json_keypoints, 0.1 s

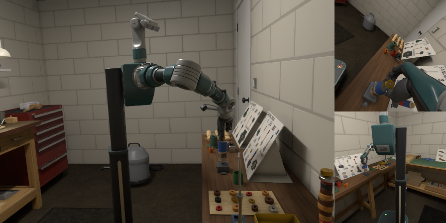R 417 -213 175, 0 1 -100, 34 94 1, 19, tips 17 32 124, 24 64 125, 6 68 125, -10 43 56, -22 42 51. Base. Camera -111 -1448 515, 20 97 -14, 98 -21 -5
{"arm": {"points": [416.3, -213.8, 295.2, 410.0, -231.3, 175.1, 423.3, -195.0, 175.4], "thumb": [17.0, 32.2, 123.6], "index": [24.4, 64.0, 125.1], "middle": [6.2, 67.7, 124.8], "ring": [-10.3, 43.1, 56.4], "little": [-21.6, 41.7, 51.1]}, "base": [0.0, 0.0, 0.000]}

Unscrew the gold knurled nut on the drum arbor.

{"arm": {"points": [420.0, -215.4, 295.4, 420.8, -227.1, 175.4, 419.5, -203.3, 175.5], "thumb": [16.1, 55.2, 114.7], "index": [22.1, 52.1, 121.2], "middle": [5.8, 55.1, 120.0], "ring": [-10.4, 43.4, 56.2], "little": [-21.1, 41.7, 50.9]}, "base": [0.3, -0.1, 0.000]}
